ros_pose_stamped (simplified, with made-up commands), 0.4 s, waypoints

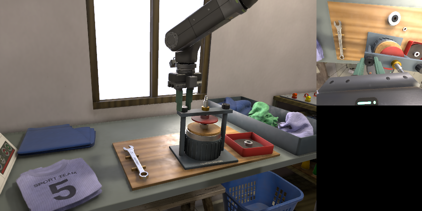R 585 194 209, 0 0 -100, 4 -100 0, 28. Base. Camera -19 618 423, 85 -45 -28, -47 -88 2
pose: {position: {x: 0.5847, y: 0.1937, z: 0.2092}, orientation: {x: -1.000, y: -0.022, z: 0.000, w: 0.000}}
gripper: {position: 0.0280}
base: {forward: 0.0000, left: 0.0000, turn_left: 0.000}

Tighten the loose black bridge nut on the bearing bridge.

pose: {position: {x: 0.5845, y: 0.1952, z: 0.2094}, orientation: {x: -0.918, y: 0.396, z: 0.000, w: -0.001}}
gripper: {position: 0.0184}
base: {forward: -0.0003, left: -0.0003, turn_left: 0.000}
